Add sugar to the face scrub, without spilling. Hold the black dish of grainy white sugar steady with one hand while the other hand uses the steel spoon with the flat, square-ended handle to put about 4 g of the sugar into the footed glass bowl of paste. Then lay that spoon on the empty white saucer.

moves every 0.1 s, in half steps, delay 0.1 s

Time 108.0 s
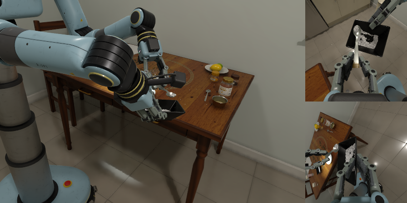C530 R511572362542575550509552415004e411526360 L510572401531571437408505461014e431562480

L479508594498474498500
R498502502 L477514604500470500500
L476518607500468500500
R498504502 L476524607500468502500
L476526607502468502500
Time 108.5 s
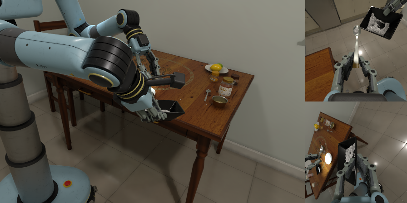C530 R510572363542575550509552415004e411527360 L505575426547570446420506440014e422559510

R498504502502500498500 L478528606502468502500
R498504502 L479530604502468502500
R498506502 L481534602502468502500
R498504502502498500500 L482534600502468502500
R498504502 L484536599502466502500
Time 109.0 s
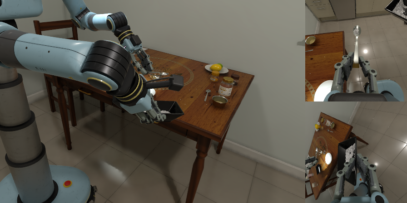C530 R510574363543574551510552415004e410527360 L500583453558571461440505420014e417542539

R498504502 L484536599502466502500
R498506502 L484538597501468504500
R498506502502500500500 L486538597501468504500
R498506502 L488540597502466502500
R500504502 L488540595502466502500
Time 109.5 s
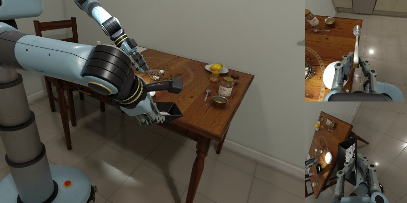C530 R510575364542574552510553416004e410527360 L497591475564573477462504408014e418528551

R498504502502500498500 L490540596500466502500
R498504502 L492540596500466502500
R498506502 L492540596500468502500
R498504502 L493540594502468502500
R498504502502498500500 L495540595502466500500
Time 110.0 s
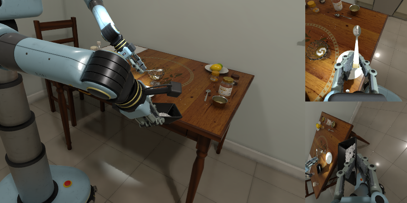C530 R510577364542573553511554417004e410527360 L495602499566575496489504401014e419517557

R498504502 L497540593500466500500
L499536585500470500500
R500502500 L498532577500474500500
R500502502 L498526567502476500500
L499522559502480500500
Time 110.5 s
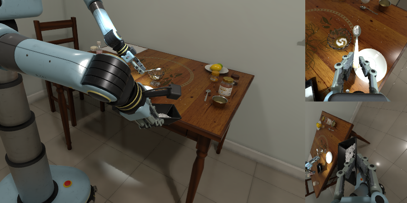C530 R509578364542573554511555417004e410526359 L495611522565575513516504401014e417517558

L501516549500484500500
R498500500 L501512539500486500500
L499508528500490500500
L499504518500494500500
L498502510
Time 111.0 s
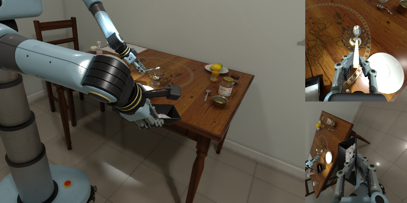C530 R509579365542573554511555417004e410527359 L495616533562575522529504404014e416518557

L499500504
hold
hold
hold
hold
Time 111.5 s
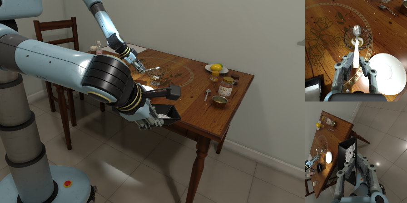C530 R509579365542573554511555417004e410527359 L495616535562575523530504405014e416517558

L498498500507498507500
L496496501514498515500
L496492501520498524500
L495492503525500531500
L497490504526500535500
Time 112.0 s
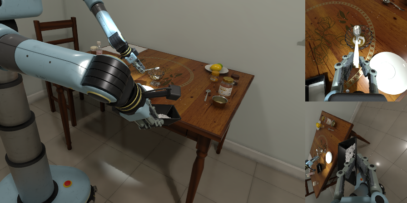C530 R509579365542573554511555417004e410527359 L495616535555578530530515406014e418518557

L497490504528502536500
L497490504528504536500
L497490504528506536500
L499488504526506535500
L499488504526508535500
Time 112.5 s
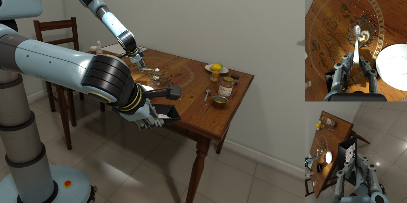C530 R509579365542573554511555417004e410527359 L494613536531582548518545412014e422527551

L501490504526510535500
L503490507526512533500
L505488505526514533500
L505486505526514533500
L505486505524516533500
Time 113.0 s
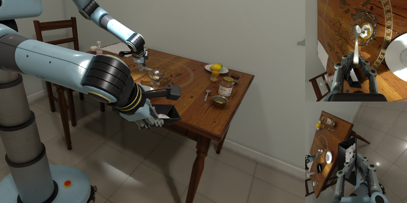C530 R509579365542573554511555417004e410527359 L495611537512576564493565424014e425539540

L507486505524518533500
L509484508522520533500
L509482506522520533500
L511482506520522532500
L511484504517522530500
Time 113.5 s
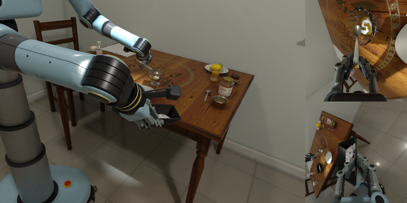C530 R509579365542573554511555417004e410527359 L497607539503563577462572442014e428547529

L507488505514518523500
L506492503510512514500
L502496502505506507500
L502498500
hold
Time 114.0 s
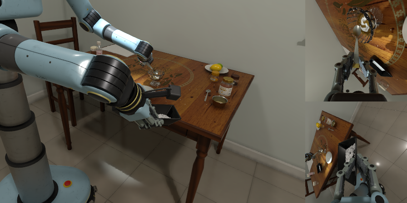C530 R509579365542573554511555417004e410527359 L499605540503555583443569457014e429550525

hold
hold
L498492498498500498500
L496484497496502497500
L495466493491504494500
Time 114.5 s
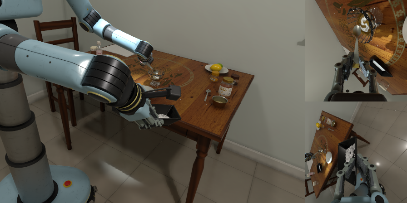C530 R509579365542573554511555417004e410527359 L499604539504555583443570456014e429550525

L493450484485506491500
L493432462478510488500
L492420442472512485500
L493416419470514486500
L495422408468516488500
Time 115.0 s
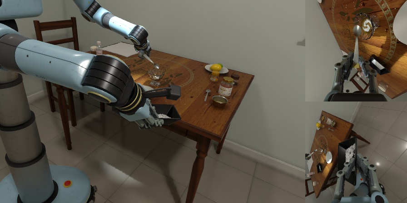C530 R509579365542573554511555417004e410527359 L498589530517568571446567449014e430534543

L497432398467518492500
L499438394467518494500
L502446391466518496500
L507452387466520498500
L509458384464522499500
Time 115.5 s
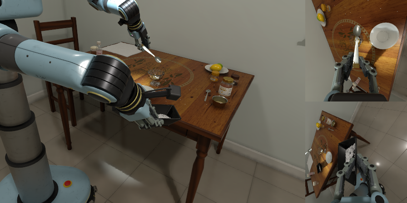C530 R509579365542573554511555417004e410527359 L497573504531583546441555441014e438528544

L510462382464522499500
L512468382461522501500
L514474381459524503500
L516480379458526507500
L519486377458526508500
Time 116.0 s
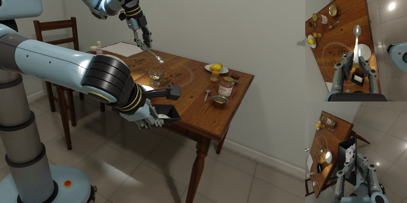C530 R509579365542573554511555417004e410527359 L499565475535593510428533439014e442539531

L521492374458528508500
L524498370457528510500
L524502368461530513500
L527506367467532516500
L529512367474532520500
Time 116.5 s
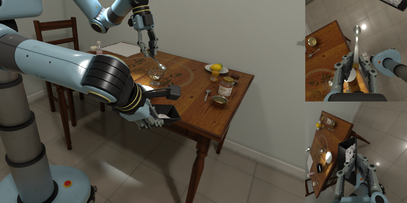C530 R509579365542573554511555417004e410527359 L504564443521593471413505452014e446551506

L530518371482530521500
L527520385490526523500
L522520402498524522500
L516520422505518519500
L512522437510510514500
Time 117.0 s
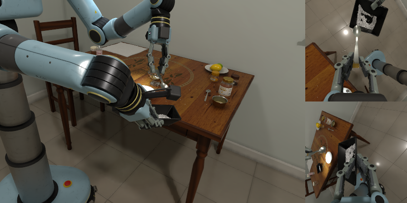C530 R509579364542573554511555417004e410527359 L511569414494591460405482474014e454550472

L505522452513504508500
L501520464513502506500
L500516476509500504500
L501510486506500501500
L501504494
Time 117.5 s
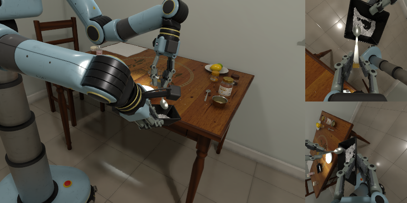C530 R509579364542573554511555417004e410527359 L512575404486594469406478476014e455546459

L500500498502500500500
hold
hold
L498508500506500501500
L496518497511502504500
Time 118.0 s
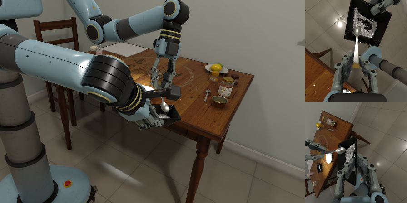C530 R509579364542573554511555417004e410527359 L512575403486594470406478475014e456545459

L497522495509502504500
L498520491
L497516485492500499500
L497514481484500497500
R500496500502500498500 L498512479481498494500
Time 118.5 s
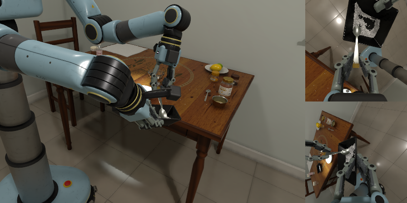C530 R509579364542573554511555417004e410527359 L512580401483595474406477475014e455545456

L498510477481496492500
R498498500 L496508477484496489500
L496506479486496485500
L499502482487496481500
L505498487488494477500
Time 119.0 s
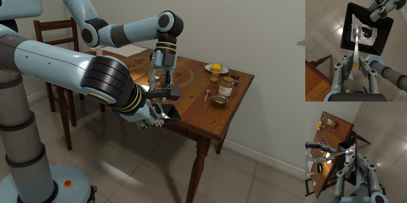C530 R509579364542572555512556418004e410527359 L511583396491591460405481476014e450549458

L506496489490494476500
L506494491490494476500
L503490496488494479500
L498490502485492483500
L490488508482492487500
